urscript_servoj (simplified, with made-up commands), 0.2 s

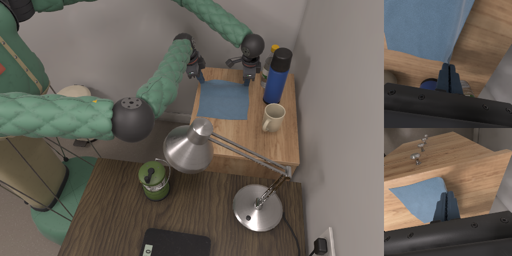R joints 82 -6 -104 82 64 -72 93, 713 357 837, 31 8 -95, -4 100 7, 2. L joints 79 43 -94 77 81 -79 38, 912 364 836, 0 8 -100, -4 100 8, 2. Torso joints 702. Camera 863 -566 1736, -13 58 -80, 99 16 -5
right: servoj([1.4314, -0.1094, -1.8153, 1.4238, 1.1238, -1.2506, 1.6277])
right: rq_move(250)
left: servoj([1.3845, 0.7586, -1.6458, 1.3466, 1.4088, -1.3827, 0.6626])
left: rq_move(251)
set_torso([0.702])

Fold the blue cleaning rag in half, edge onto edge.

right: servoj([1.4325, -0.0671, -1.8047, 1.4711, 1.1151, -1.2368, 1.6367])
right: rq_move(255)
left: servoj([1.3934, 0.7367, -1.6518, 1.3535, 1.3936, -1.4080, 0.6933])
left: rq_move(253)
